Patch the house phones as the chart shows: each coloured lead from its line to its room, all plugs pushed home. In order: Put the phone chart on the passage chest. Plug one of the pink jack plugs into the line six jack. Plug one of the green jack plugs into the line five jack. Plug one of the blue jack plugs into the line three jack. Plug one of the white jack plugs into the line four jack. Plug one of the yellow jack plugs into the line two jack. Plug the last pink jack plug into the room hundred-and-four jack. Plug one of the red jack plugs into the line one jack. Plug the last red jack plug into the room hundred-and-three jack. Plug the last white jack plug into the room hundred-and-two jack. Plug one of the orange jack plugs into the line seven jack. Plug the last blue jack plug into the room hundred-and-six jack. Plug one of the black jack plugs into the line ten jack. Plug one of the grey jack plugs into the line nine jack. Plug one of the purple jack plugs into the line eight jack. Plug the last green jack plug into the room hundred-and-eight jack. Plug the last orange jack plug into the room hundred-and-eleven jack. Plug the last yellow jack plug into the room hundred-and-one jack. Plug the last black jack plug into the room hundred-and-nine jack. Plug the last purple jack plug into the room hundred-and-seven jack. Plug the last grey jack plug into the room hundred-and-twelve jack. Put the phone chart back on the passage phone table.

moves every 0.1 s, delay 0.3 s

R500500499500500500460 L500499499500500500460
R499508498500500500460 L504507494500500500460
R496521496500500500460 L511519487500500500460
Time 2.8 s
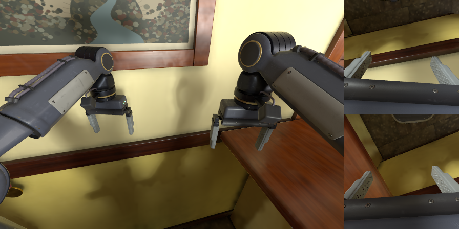C531 R542568315500600500400500506110e570540249 L449576341500600500400500506110e429543270 E504531

R494536493 L519531479
R491547492 L525540474
R490553492501500500460 L527545471500500500460
R490556491501500500460 L528548470500500500460
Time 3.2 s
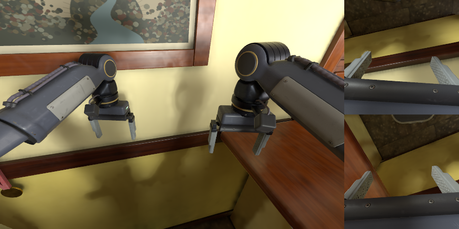C531 R541574315500600499400500506106e572540248 L452581338500600500400500506104e429543267 E504531

R490555491500500501460 L528547470500500499460
R490555492500500501473 L528547470
R490555492 L528547470
R490554492 L527546471500500500500
